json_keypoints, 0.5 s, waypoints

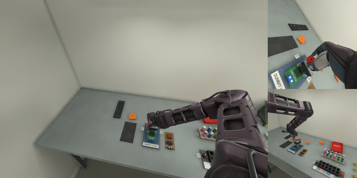R 445 -287 125, 1 0 -100, 99 -15 1, 10, tips 12 24 104, 13 55 105, 6 38 53, -9 35 48, -18 35 44. Base. Camera 127 -38 758, 69 -30 -66, -41 -91 0
{"arm": {"points": [444.5, -286.8, 245.1, 430.2, -284.7, 125.0, 460.2, -289.3, 125.2], "thumb": [12.4, 23.8, 104.0], "index": [12.5, 55.3, 104.9], "middle": [5.6, 38.0, 53.3], "ring": [-8.7, 35.0, 48.1], "little": [-18.0, 34.6, 43.7]}, "base": [0.0, 0.0, 0.000]}

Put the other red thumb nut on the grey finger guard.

{"arm": {"points": [443.7, -287.2, 244.4, 434.5, -285.9, 124.4, 454.2, -288.9, 124.5], "thumb": [13.7, 31.2, 102.3], "index": [13.4, 47.5, 103.0], "middle": [5.6, 37.3, 54.0], "ring": [-8.9, 35.2, 47.9], "little": [-17.5, 33.8, 44.2]}, "base": [-0.1, 0.0, 0.000]}
